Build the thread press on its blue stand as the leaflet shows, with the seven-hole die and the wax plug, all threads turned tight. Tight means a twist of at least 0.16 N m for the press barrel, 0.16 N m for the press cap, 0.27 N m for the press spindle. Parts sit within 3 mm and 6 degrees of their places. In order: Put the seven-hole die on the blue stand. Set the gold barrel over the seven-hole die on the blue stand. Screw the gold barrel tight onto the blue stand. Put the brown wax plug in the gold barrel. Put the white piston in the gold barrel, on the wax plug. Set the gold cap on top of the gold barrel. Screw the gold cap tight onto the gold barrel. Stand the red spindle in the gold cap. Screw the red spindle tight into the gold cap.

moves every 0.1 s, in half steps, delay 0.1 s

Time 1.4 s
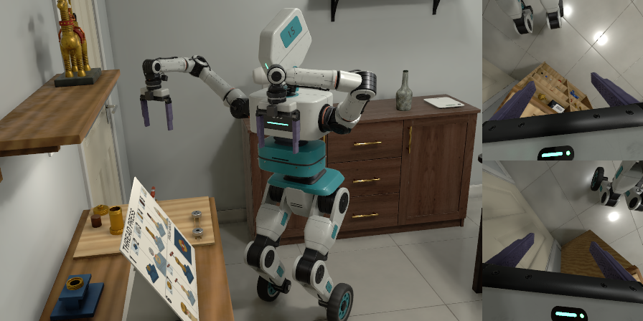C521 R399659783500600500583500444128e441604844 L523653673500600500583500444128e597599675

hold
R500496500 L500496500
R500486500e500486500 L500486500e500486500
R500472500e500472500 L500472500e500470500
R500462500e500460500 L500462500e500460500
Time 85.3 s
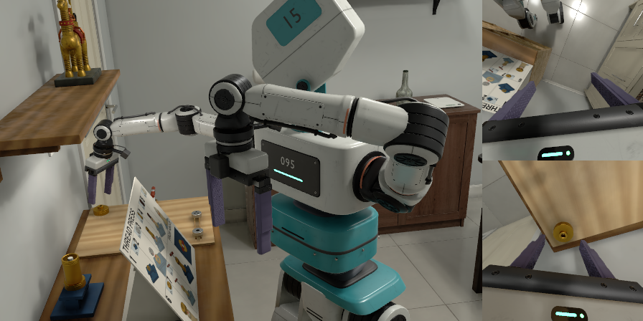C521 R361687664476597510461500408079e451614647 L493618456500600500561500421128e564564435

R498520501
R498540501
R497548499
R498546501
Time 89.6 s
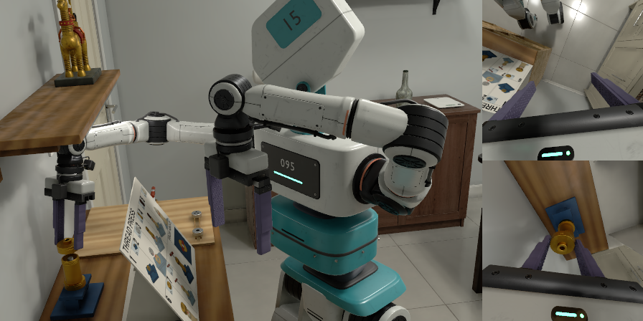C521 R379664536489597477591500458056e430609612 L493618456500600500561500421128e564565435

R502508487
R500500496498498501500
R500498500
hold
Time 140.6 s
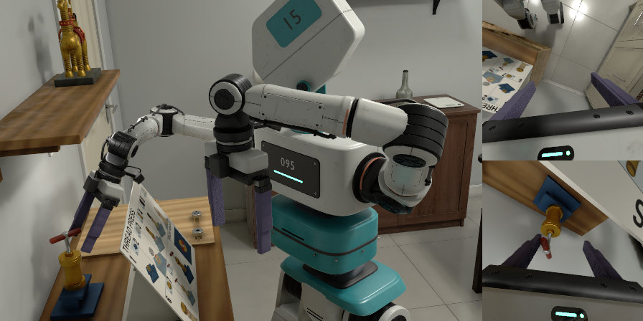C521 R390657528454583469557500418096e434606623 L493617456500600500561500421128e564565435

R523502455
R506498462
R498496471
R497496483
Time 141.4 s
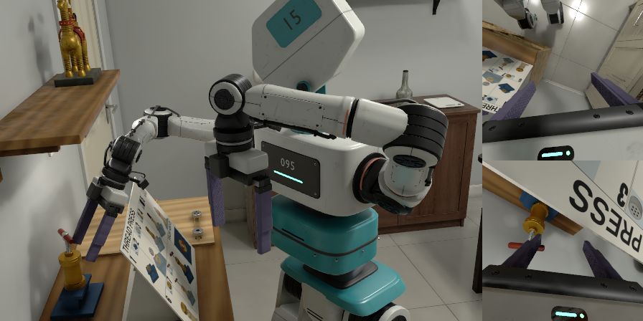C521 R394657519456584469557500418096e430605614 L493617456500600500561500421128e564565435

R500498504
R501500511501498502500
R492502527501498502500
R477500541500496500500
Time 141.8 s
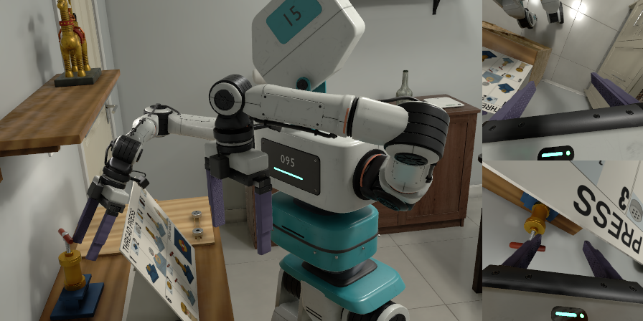C521 R394657520455584469558500418096e431604616 L493618456500600500561500421128e564564434

R472500548500496500500
R470500549500496500500
R471500546500496500500
R472500541
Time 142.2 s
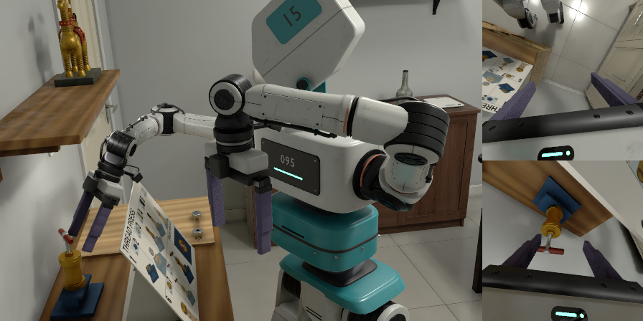C521 R387657530456584467560500420096e434606624 L493618456500600500561500421128e564564434

R471502521500498500500
R467500498500496500500
R469500485
R472500483
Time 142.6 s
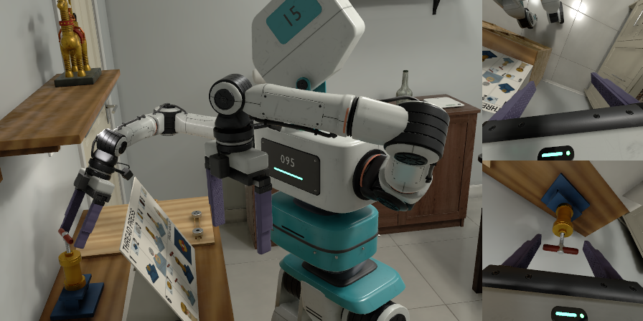C521 R381657533457584466562500422096e436607628 L493618456500600500561500421128e564564434

R482500489501498502500
hold
R500500500500500500500
hold
R499500498500500500478
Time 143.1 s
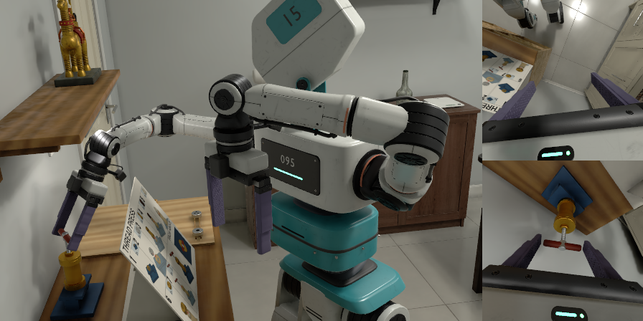C521 R378657532457584466563500422096e434607624 L493618456500600500561500421128e564564435

hold
R500500500
hold
R500500500500502500500
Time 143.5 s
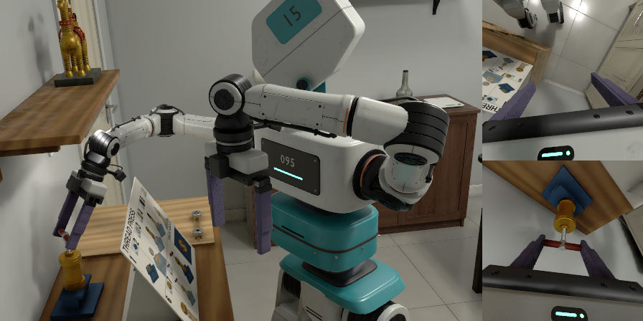C521 R378657531457584466563500422080e434607624 L493618456500600500561500421128e564564435

R501500502500522500500e495488487
R499500503500544500493
R499500503500556500504
R500500504500558500500
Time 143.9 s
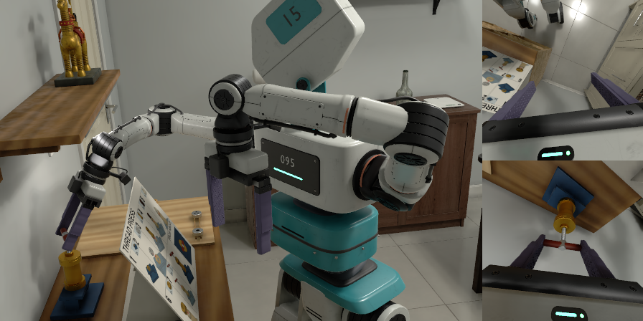C521 R377657532451584476544500410079e433605621 L493618456500600500561500421128e564564435

R500500504500552500500
R500500504500544500500
R502500503500534500500
R501500502500526500500
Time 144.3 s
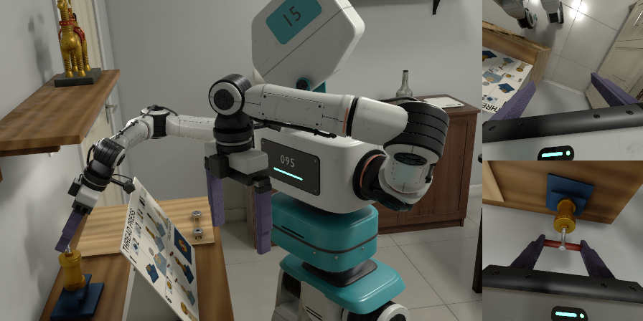C521 R377657533445584494511500401079e429604611 L493618456500600500561500421128e564564435

R501500502500516500500
hold
hold
R500500500500506500526
hold
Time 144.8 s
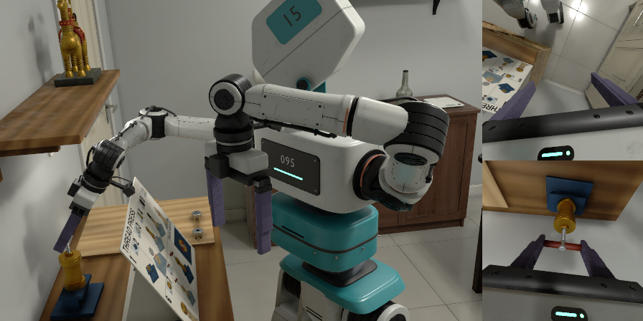C521 R377657533445583498504500400079e429603608 L493618456500600500561500421128e564564435

hold
hold
hold
hold
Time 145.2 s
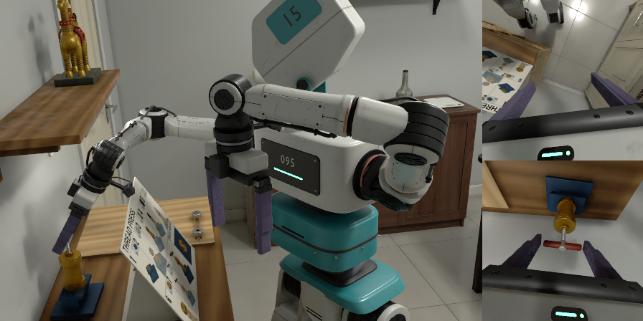C521 R377657533445583499502500400105e428603607 L493618456500600500561500421128e564564435

R501498502
R514494501
R531488501
R539482501e503486505
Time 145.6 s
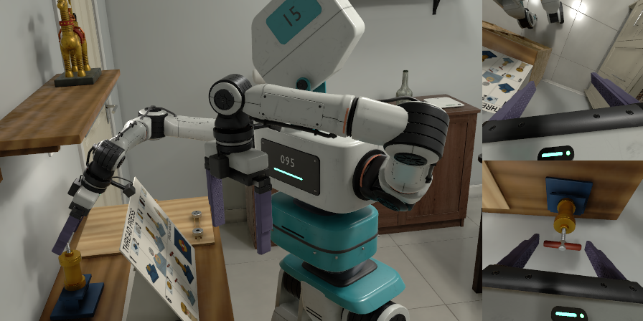C521 R378657533445583500501500400106e428603607 L493618456500600500561500421128e564564435

R547478501e503486505
R550478507e504488511
R548480516e506490519
R533486539
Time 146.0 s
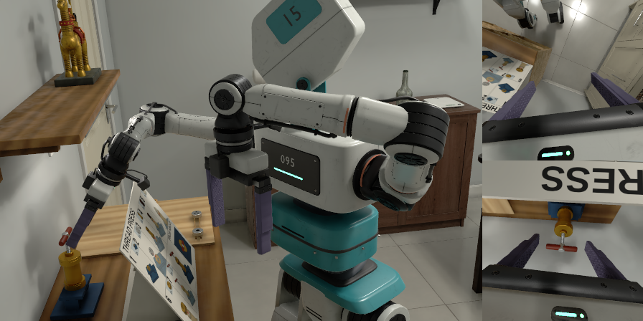C521 R388652534445583499501500400106e429601609 L493618456500600500561500421128e564564434

R514494561
R499500583
R491504594
R490504600
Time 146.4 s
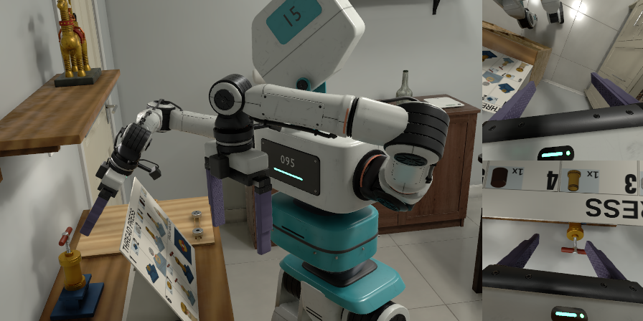C521 R392651546445583500501500400106e433602621 L493618456500600500561500421128e564564435

R491504599
R491504590
R491504578
R492502559
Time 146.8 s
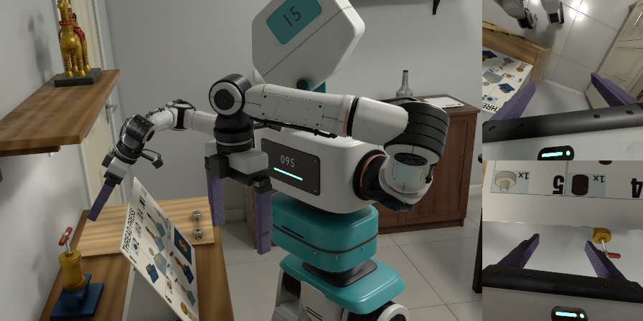C521 R390651567445583499501500400106e444607640 L493618456500600500561500421128e564564435

R496502541
R498502522
hold
hold
